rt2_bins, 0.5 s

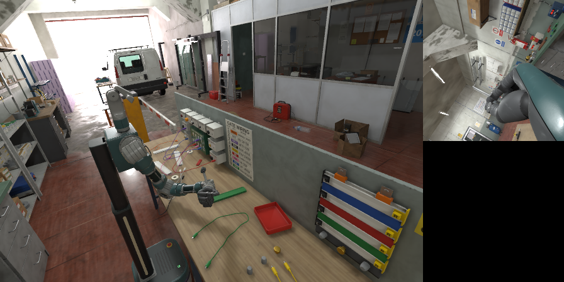R 286 -577 1188, 23 -88 42, -97 -19 14, 0, tips 15 40 124, 17 51 125, 7 43 69, -10 41 61, -22 40 56. Base. Camera -9 -1185 1763, 41 80 -44, 86 -50 -11

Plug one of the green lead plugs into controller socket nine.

0 128 131 129 128 128 128 255 128 128 128 128 129 129 128 128 128 128 129 127 129 129 128 129 98 127
